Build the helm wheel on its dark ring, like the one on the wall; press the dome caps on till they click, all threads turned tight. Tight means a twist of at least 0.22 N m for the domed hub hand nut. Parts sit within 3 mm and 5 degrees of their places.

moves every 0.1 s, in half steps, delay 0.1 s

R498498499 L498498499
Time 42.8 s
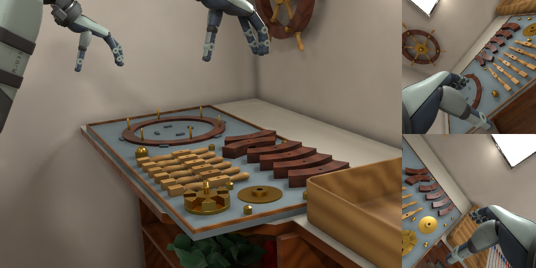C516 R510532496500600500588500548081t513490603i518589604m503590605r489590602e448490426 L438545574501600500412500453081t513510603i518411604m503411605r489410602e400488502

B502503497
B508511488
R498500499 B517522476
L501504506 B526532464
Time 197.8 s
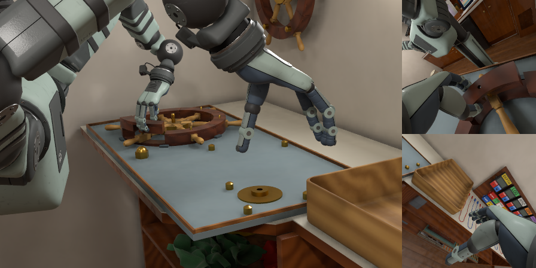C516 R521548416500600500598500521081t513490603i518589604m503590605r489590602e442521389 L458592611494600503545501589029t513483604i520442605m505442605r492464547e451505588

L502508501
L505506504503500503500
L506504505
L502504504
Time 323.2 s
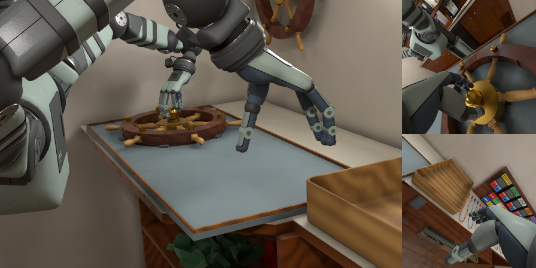C516 R521547416500600500598500521081t513490603i518589604m503590605r489590602e442521389 L472592643500600499537501593042t512488604i520434606m505433605r492466553e433523618

L498500499500396500500r500500502
L498498499500396500500
L498498499500396500500
L498498499503394500500t500500501
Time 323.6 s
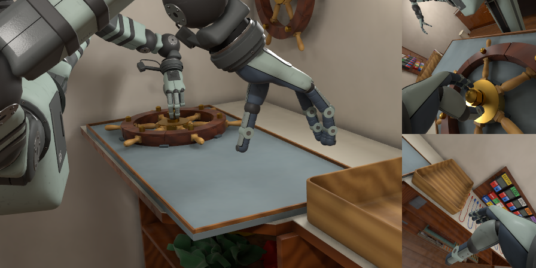C516 R521547416500600500598500521081t513490603i518589604m503590605r489590602e442521389 L472592642500600499463501593041t512487604i520434606m505434605r492466555e417516619

L500498500503396500500e464444465
L500498500501396498500e501436449
L501498498498394499500e530434436
L500498500500394500500e552436426
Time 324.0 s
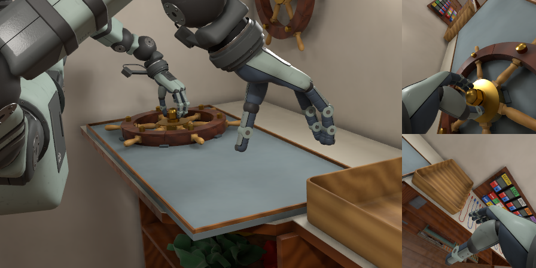C516 R521547416500600500598500521081t513490603i518589604m503590605r489590602e442521389 L472592642500600500409500542041t512487605i520434606m505434605r492466555e414504609

L500498500500394500500e580444413
L500498500501394498500e608462402
L502498501501394498500e607476397
L502498501501396498500
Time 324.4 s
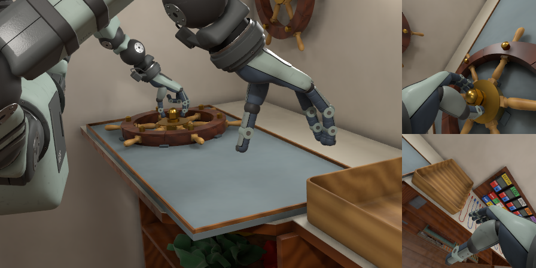C516 R521547416500600500598500521081t513490603i518589604m503590605r489590602e442521389 L472592642499600499406499466041t512487605i520434606m505434605r492466555e434495589

L499500502500394500500
L496500502500394500500
L496498502501396498500
L499498502501410498500
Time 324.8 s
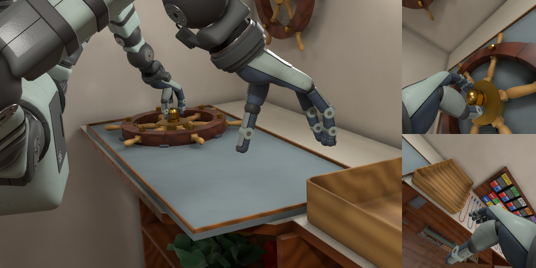C516 R521547416500600500598500521081t513490603i518589604m503590605r489590602e442521389 L472592643499600499455499411041t512487605i520434606m505434605r492466555e448496570

L499498502500430500500
L499500502500460500500
hold
hold
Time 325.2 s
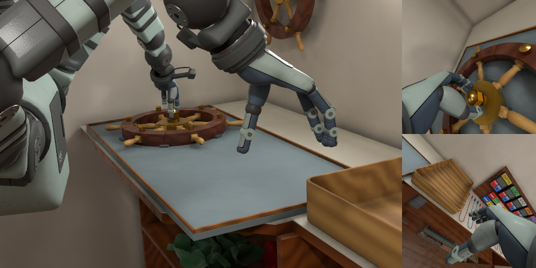C516 R521548415500600500598500521081t513490603i518589604m503590605r489590602e442521389 L472592643499600500495500400041t512487605i520434606m505434605r492466555e454499564

hold
Lt500498500i500502500m500502500
Lt500494500i500505500m500505500
Li500506500
